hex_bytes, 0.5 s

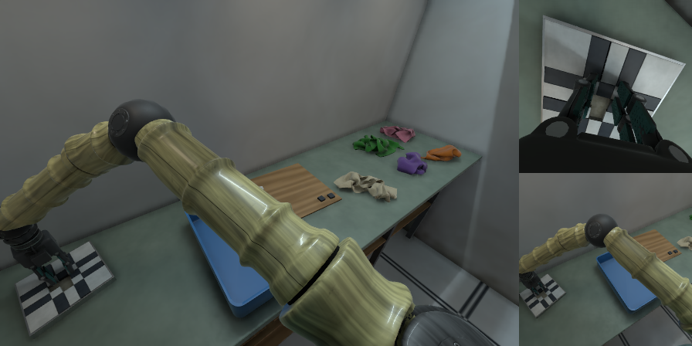R -629 665 378, -1 100 0, 65 0 76, 36. Base. Camera 706, 0 60 80, 100 0 0

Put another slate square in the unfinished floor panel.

7A08B75E380080481EAE8800800800
